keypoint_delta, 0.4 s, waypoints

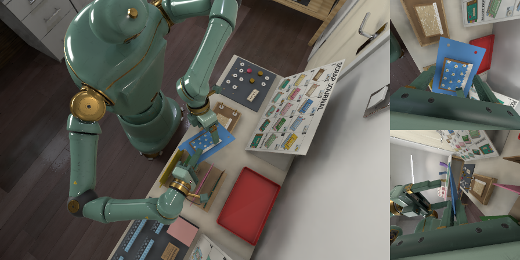R 14 725 150, 47 21 86, 24 90 -35, 7. L 43 703 222, 24 91 -34, 52 -42 -74, 89. Base. Camera 920, 0 95 31, 100 0 0

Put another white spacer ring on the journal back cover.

R500500500502507496498494502 L513525491497497496500499497 B500500500
